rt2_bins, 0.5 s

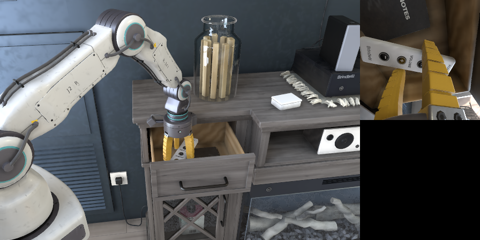R 546 -33 80, 0 0 -100, -72 -69 0, 63. Camera -72 -515 694, 68 52 -52, 61 -80 -1

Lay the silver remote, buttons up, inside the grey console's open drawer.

0 126 125 106 128 128 200 120
